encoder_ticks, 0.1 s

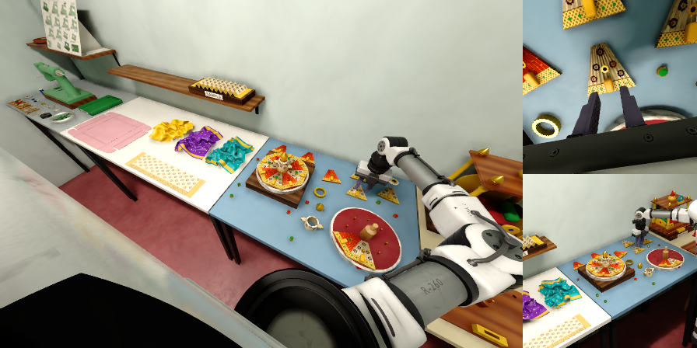R joints 50 90 -98 76 92 -82 -155, 835 -129 857, 0 1 -100, 0 -100 -1, 29. Torso joints 655. Base. Camera 240 37 1445, 59 31 -74, 47 -88 0
2618,3069,934,2910,3097,1116,288,29,655,0,0,2048

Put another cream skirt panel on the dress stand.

2605,3063,932,2887,3090,1116,264,29,655,0,0,2048
